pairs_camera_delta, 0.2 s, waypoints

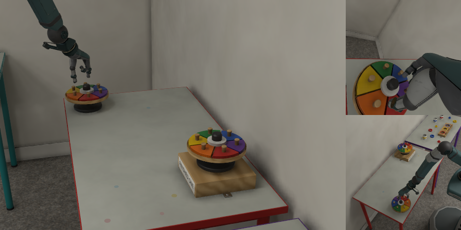R -374 -156 1838, 0 91 41, 58 -33 75, 39, tips 15 10 125, 15 84 126, 7 43 74. Base. Camera 761, 0 -91 -41

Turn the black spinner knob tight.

position x=-21 y=-14 z=-41 grip=+1 thumb thumb_x=+0 thumb_y=+0 thumb_z=+0 index index_x=+0 index_y=+0 index_z=+0 middle middle_x=+0 middle_y=+0 middle_z=+0 | base forward=+0 left=+0 turn_left=+0.0
